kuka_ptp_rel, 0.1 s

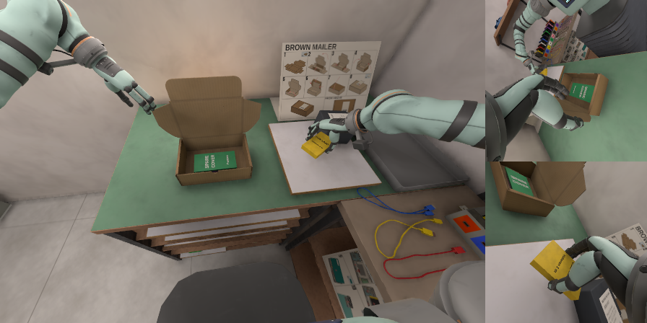R joints 74 98 -73 119 99 -42 23, 481 -310 118, 1 0 -100, 85 52 1, 56, tips 13 6 104, 17 77 108, 3 72 105. L joints 88 54 -50 62 162 -123 -45, 571 203 232, 13 -7 -99, 50 87 1, 51, tips 12 -8 105, 18 -71 105, 3 -71 105. Torso joints 209. Base. Head -8 44. Camera 161 -12 502, 59 -10 -80, -14 -99 2

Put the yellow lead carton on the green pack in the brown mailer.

R: PTP_REL {A1 1.10, A2 -3.54, A3 0.53, A4 -0.05, A5 -0.25, A6 -1.98, A7 0.56}
R: GRIP(41.0)
L: GRIP(51.4)
